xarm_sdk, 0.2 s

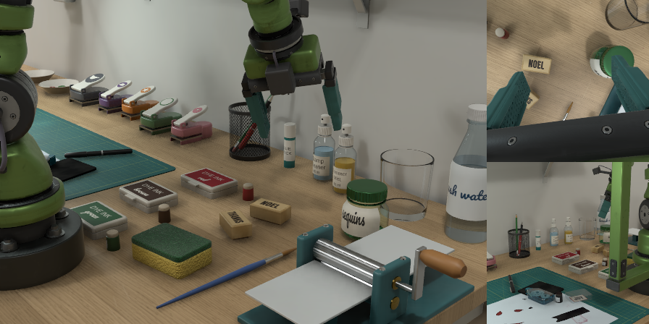R 350 -177 162, 40 7 -92, 55 -82 18, 94. Camera -289 -793 414, 62 71 -33, 75 -66 -1
arm.set_servo_cartesian([350.4, -176.8, 162.3, 168.9, -21.2, 38.0])
arm.set_gripper_position(850)

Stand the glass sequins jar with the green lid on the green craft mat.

arm.set_servo_cartesian([355.5, -201.2, 153.8, 169.8, -26.7, 30.6])
